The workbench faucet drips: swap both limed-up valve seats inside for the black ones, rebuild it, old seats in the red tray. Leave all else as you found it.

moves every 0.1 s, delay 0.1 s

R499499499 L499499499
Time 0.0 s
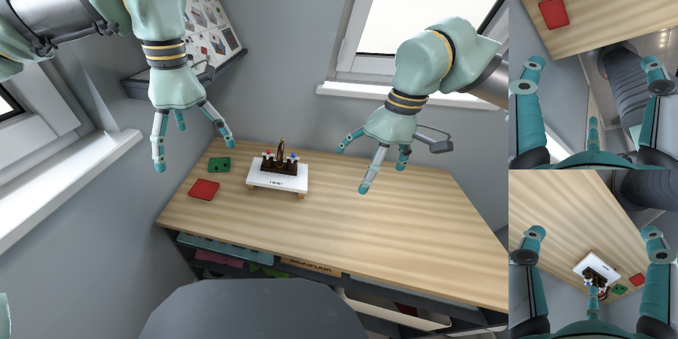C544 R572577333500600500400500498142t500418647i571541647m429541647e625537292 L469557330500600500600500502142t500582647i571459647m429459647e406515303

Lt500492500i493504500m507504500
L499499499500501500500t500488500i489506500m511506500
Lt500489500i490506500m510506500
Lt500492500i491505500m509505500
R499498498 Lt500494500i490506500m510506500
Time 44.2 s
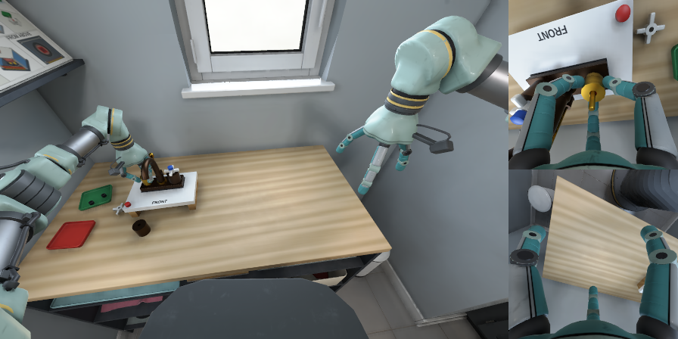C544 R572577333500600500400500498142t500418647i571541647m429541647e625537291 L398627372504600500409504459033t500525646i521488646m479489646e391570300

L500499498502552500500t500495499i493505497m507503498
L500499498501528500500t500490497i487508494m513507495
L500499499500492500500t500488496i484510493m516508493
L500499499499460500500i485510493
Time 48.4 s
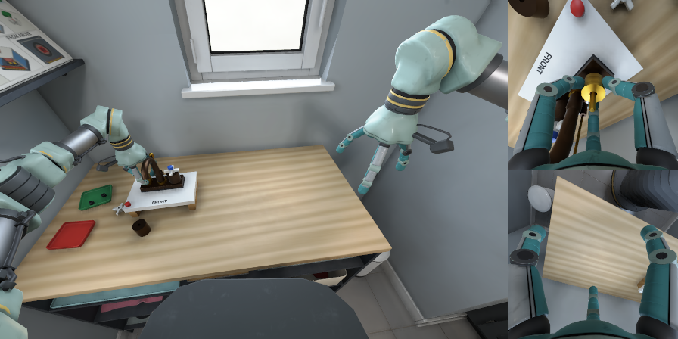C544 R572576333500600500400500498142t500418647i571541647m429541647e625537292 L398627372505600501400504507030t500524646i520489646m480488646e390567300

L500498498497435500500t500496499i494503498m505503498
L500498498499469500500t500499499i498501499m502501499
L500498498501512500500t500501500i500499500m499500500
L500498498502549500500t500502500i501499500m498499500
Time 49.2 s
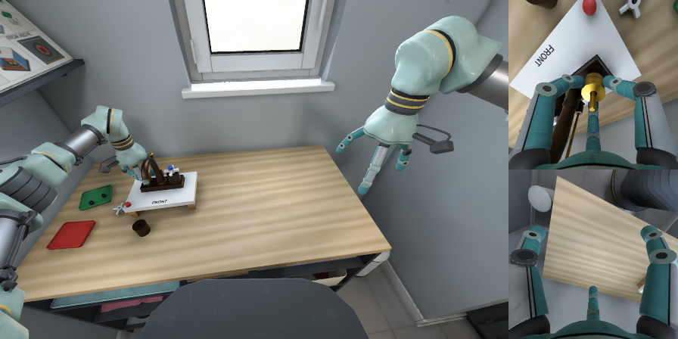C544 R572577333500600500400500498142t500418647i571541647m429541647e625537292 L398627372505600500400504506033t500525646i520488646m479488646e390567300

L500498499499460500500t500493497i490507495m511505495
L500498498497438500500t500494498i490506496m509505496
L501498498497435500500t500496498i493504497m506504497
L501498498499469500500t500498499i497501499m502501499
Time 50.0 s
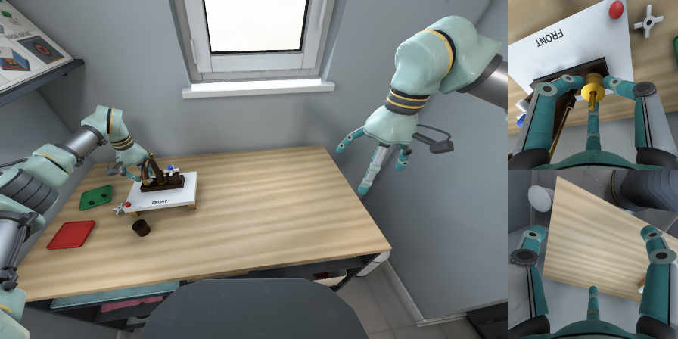C544 R572577333500600500400500498142t500418647i571541647m429541647e625537292 L398627372504600501404504473034t500525646i521487647m478488646e390569300

L501499499501528500500t500492498i488507495m512506496
L500498499500492500500t500491497i488508495m512507495
L500498499499460500500m511505495
L500498499498438500500m510505496
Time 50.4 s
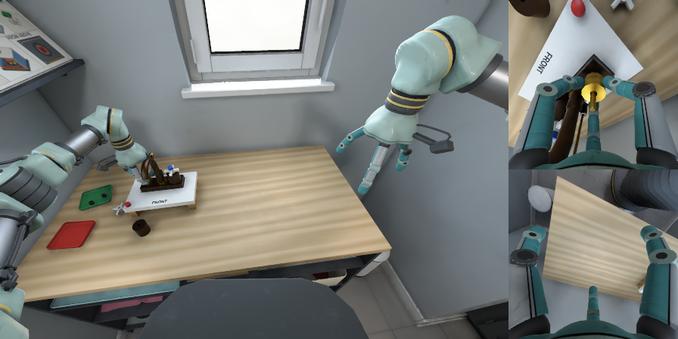C544 R572577333500600500400500498142t500418647i571541647m429541647e625537292 L398627372505600500401505512031t500524646i519488646m480489646e390568301

L500498498497435500500t500495498i492505497m507504497
L500498498499469500500t500498499i497502499m502502499
L500498498500512500500t500501500i500499500m499500500
L500498498502549500500t500502500i501499500m498499500
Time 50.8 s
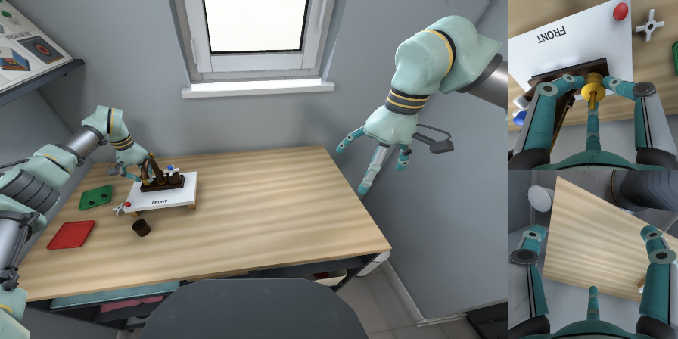C544 R572577333500600500400500498142t500418647i571541647m429541647e625537292 L398627372504600501410504456031t500525646i520489646m480488646e391569300

L500498498503565500500t500501500i498502499m501500500
L500499498503553500500t500496499i493505497m506503498
L500499498502528500500t500492498i488507495m511506496
L500499499500491500500t500491497i487508494m513507495
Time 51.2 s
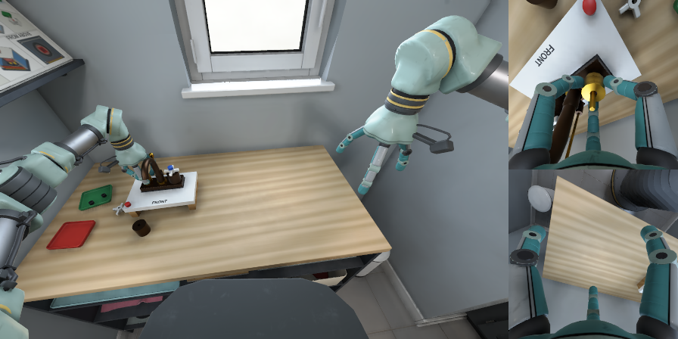C544 R572577333500600500400500498142t500418647i571541647m429541647e625537292 L398627372505600501401505511032t500525646i520487646m479489646e390567300

L500498499498460500500i489508495m511505496
L500498499497438500500t500493498
L500498499497435500500t500495499i492506497m508504497
L500499498499469500500t500498499i497502499m502502499
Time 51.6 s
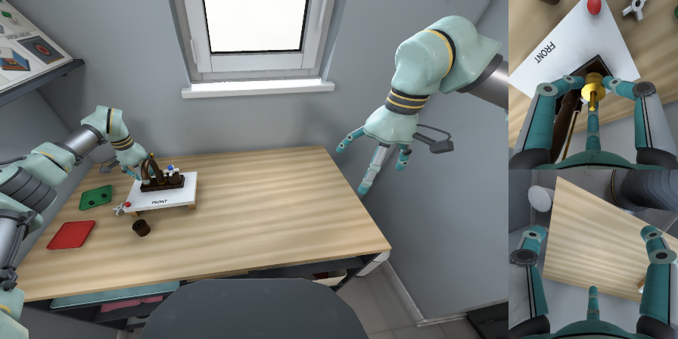C544 R572577333500600500400500498142t500418647i571541647m429541647e625537292 L398627372504600501401505484031t500524646i520488646m480488646e390568300

L500499498501512500500t500501500i500499500m499500500
L500499498502549500500t500502499i501498499m498499500
L500499498503564500500t500500501i498502499m501501500
L500498498502552500500t500496499i494505497m506503498
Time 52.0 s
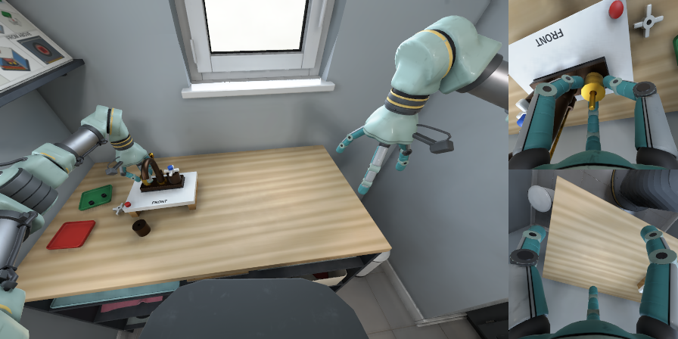C544 R572577333500600500400500498142t500418647i571541647m429541647e625537292 L398627372504600501404504473034t500526646i521487647m479488646e390568300

L500498498501528500500t500492498i489508496m511506496
L500498498500492500500t500491496i487509494m513507494e505506504
L500498498499460500500t500492497i489508495m512506495
L500498498498438500500i490507496m511505496
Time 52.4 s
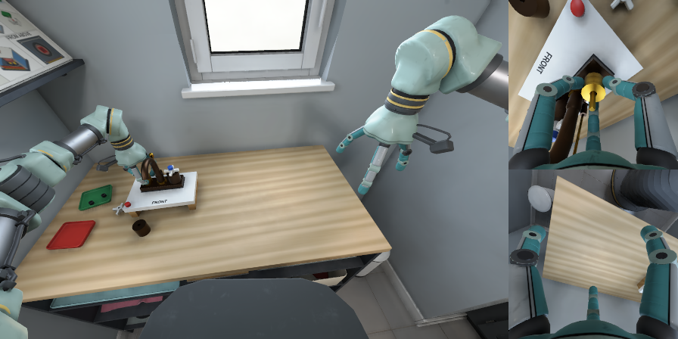C544 R572577333500600500400500498142t500418647i571541647m429541647e625537291 L398627372505600500401505512031t500524646i519487646m480489646e390567300

L500498498497435500500t500495498i492505497m507504497
L500498498498469500500t500498499i497501499m502502499
L500498498500512500500t500501500i500499500m499500500
L500498498502549500500t500502500i501498500m498500500
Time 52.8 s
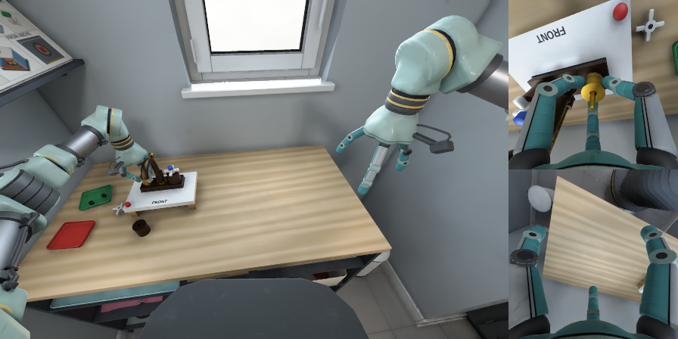C544 R572577333500600500400500498142t500418647i571541647m429541647e625537291 L398627372504600501410504456032t500524646i520489646m480488646e391570300

L500498498503564500500t500500501i499501499m502501499
L500498499503552500500t500496499i494505497m507504497
L501499499502532500500t500492497i489508495m512507495
Lt500490496i486509494m515508494
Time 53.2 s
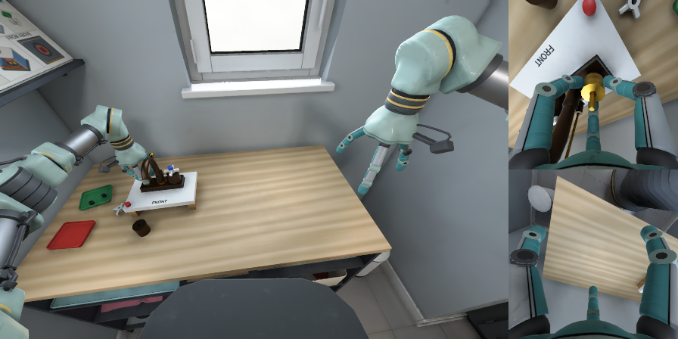C544 R572577333500600500400500498142t500418647i571541647m429541647e625537292 L398627372505600500401505511032t500524646i520488646m479489646e390567300

hold
L500498498t500493498i489507496m511505496
Li490506496m510504496
Lt500494498
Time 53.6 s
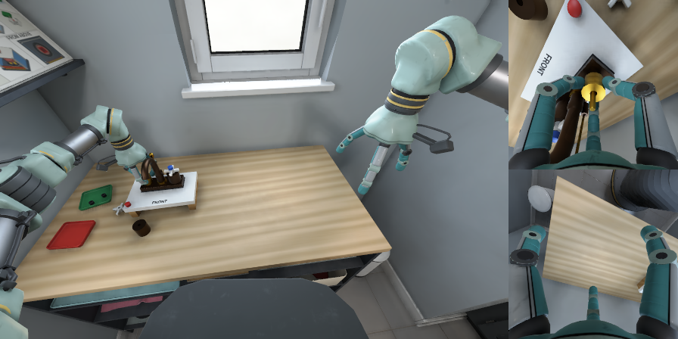C544 R572577333500600500400500498142t500418647i571541647m429541647e625537292 L398627372505600501402505518030t500524646i519488646m480489646e390567300

Lt500495498i492505496m509503496
L500498499500496500500t500496498i493504497m507502497
L500498499499477500500t500497499i494504498
L500498499498455500500m507502498
L501498498497437500500t500496499i492504497m507504497
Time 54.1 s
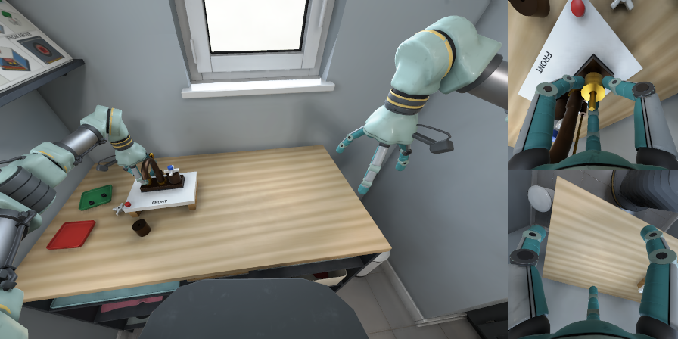C544 R572577333500600500400500498142t500418647i571541647m429541647e625537292 L398627372505600501400505508031t500524646i520489646m480488646e390567300

L500499498497435500500t500497499i493503497m505503498
L500499498499469500500t500499499i497501499m501501499
L500499498501512500500t500501500i501499500m499500500
L500499498502549501500t500502500i502498500m498499500
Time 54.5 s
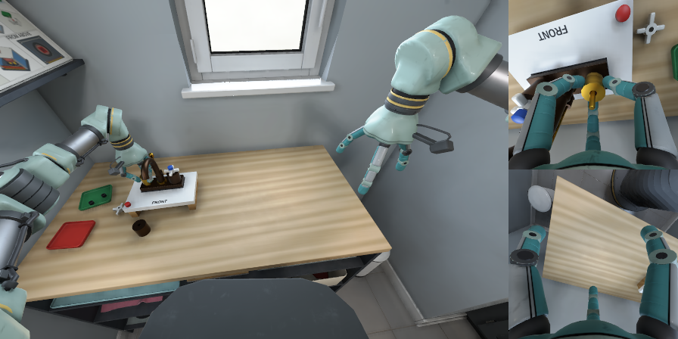C544 R572577333500600500400500498142t500418647i571541647m429541647e625537292 L398627372504600501409504459033t500525646i521488646m479488646e391569300

L500498498503564501500t500500501i498501499m501500500
L501499498502552500500t500496499i493504498m506503498
L500498499501528500500t500492497i488507495m511506495
L500498499500492500500t500492497i488507495m512507495
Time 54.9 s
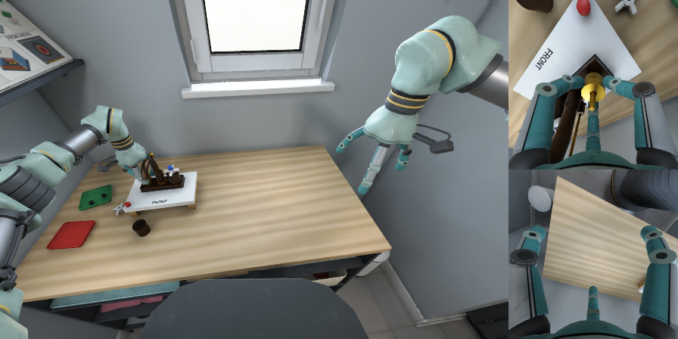C544 R572577333500600500400500498142t500418647i571541647m429541647e625537292 L398627372504600500401504513031t500524646i519488646m479489646e390567300

L500498499499460500500i490507496m510505496
L500498498498438500500t500494498
L500498498497435499500t500495498i492505496m507504497e507511503
L500498498499469500500t500498499i497501499m502502499
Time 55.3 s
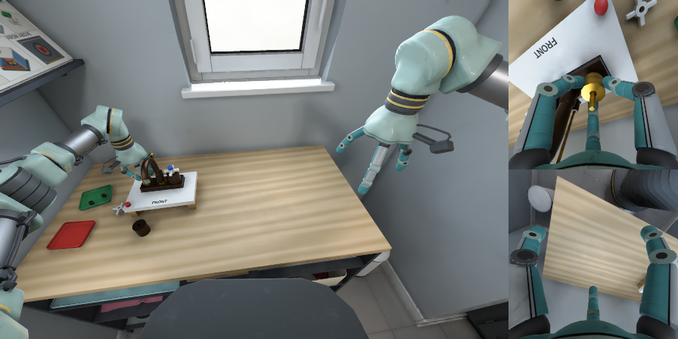C544 R572577333500600500400500498142t500418647i571541647m429541647e625537292 L398627372504600501403504475030t500524646i520489646m480488646e390568300

L500498498500512500500t500501500i500499500m499500500
L500498498502549500500t500502500i501499500m498499500
L500498498503564500500t500500501i499501499m501500500
L500498498503552500500t500496499i494504497m506503498
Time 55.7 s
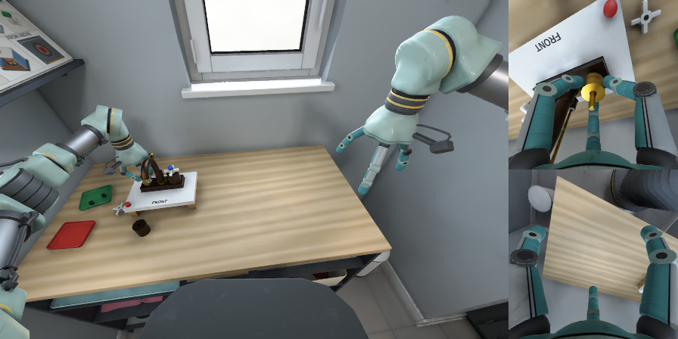C544 R572577333500600500400500498142t500418647i571541647m429541647e625537292 L398627372505600500401505490035t500526646i521487647m478488646e391568300

L500499498502528500500t500492497i489507495m511506496
L501499499500492500500t500491497i488508495m512506495
L501498499498460500500t500493497
L501498499497438500500i490507496m511505496
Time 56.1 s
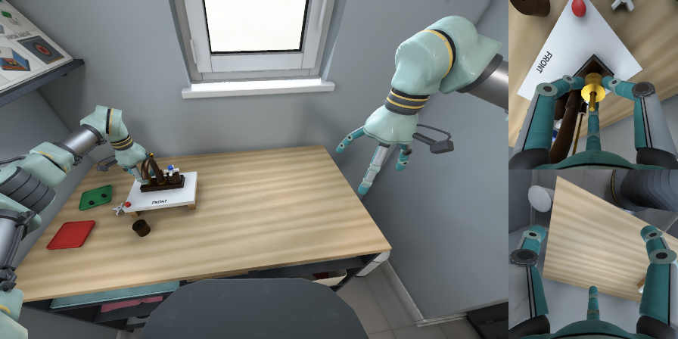C544 R572577333500600500400500498142t500418647i571541647m429541647e625537292 L398627372505600501400505501030t500524646i520489646m480488646e390568300

L500498499497435500500t500495498i492504497m508504497
L500498498499469500500t500498499i497501499m502501499
L500498498501512500500t500501500i500499500m499500500
L500498498502549500500t500502500i501498500m498499500
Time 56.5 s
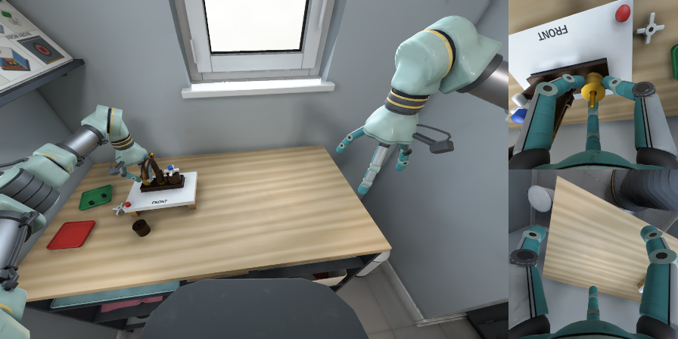C544 R572577333500600500400500498142t500418647i571541647m429541647e625537292 L398627372504600501410504456032t500524646i521489646m480488646e391569300

L500498498503564500500t500500501i499501500m501500500
L500499498502552500500t500496499i494504498m506503498
L500499498501528500500t500492497i489507495m511506496
L501499498500492500500t500489496i485509493m515508494
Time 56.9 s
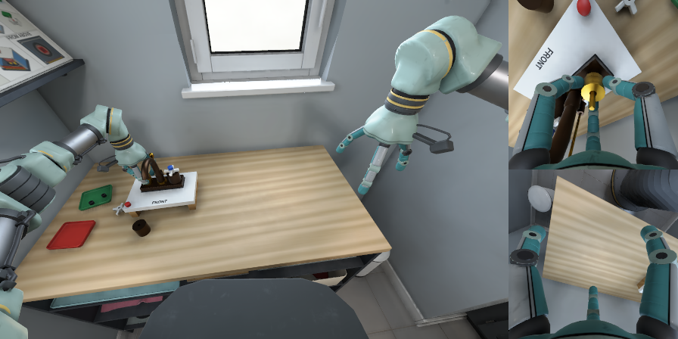C544 R572577333500600500400500498142t500418647i571541647m429541647e625537292 L398627372505600500401505513031t500524646i519487646m479489646e390567300

L500498499499460500500t500493498i490507496m511505496
L500498499498438500500t500494498i491507496m510504496
L500498498497435500500t500495498i493505497m507503497
L500499498498469500500t500498499i497501499m502502499e507506504
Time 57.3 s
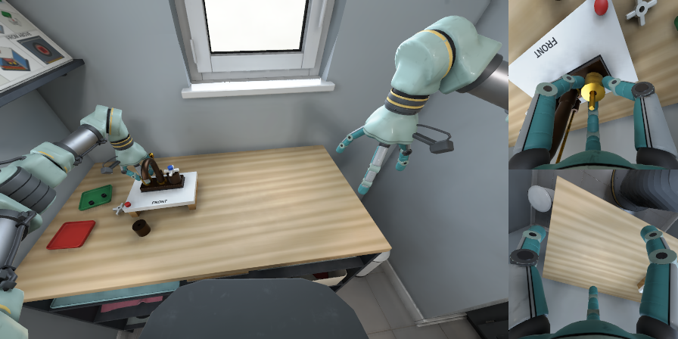C544 R572577333500600500400500498142t500418647i571541647m429541647e625537292 L398627372504600501406504467031t500524646i520489646m481488646e390568300

L500499498500512500500t500501500i500499500m499500500
L501499498502549500500t500502500i501499500m498500500
L500498498503565500500t500500501i499502499m501500500
L500498498503553500500t500496499i494504498m506503498
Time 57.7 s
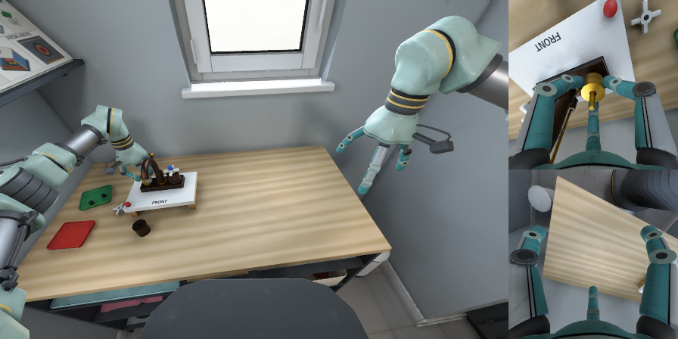C544 R572577333500600500400500498142t500418647i571541647m429541647e625537292 L398627372504600500401504490034t500526646i521487646m478488646e390568300

L500498498502528500500t500491497i489507496m511506496
L501498499500491500500t500488495i485509493m515508493
L501498499498460500500t500494498i491507496m510504496
L501498499497438500500t500495498i493505497m508503497
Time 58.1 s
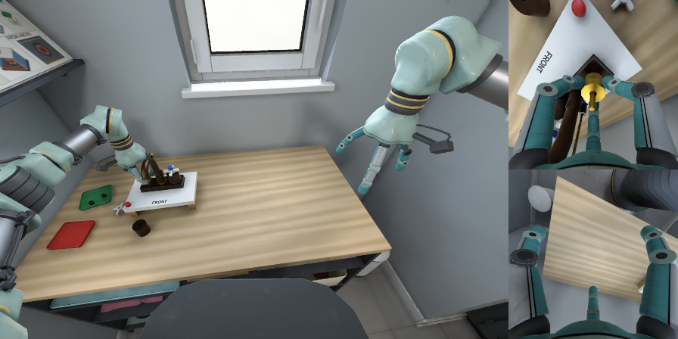C544 R572577333500600500400500498142t500418647i571541647m429541647e625537292 L398627372504600501400504501030t500523646i520488646m480489646e390567300

L500498498497435500500t500497499i495503498m505503498
L500498498499469500500t500499499i498501499m502501499
L500498498501512500500t500500499i500499500m499500500
L500498498502549500500t500501500i501499500m498499500
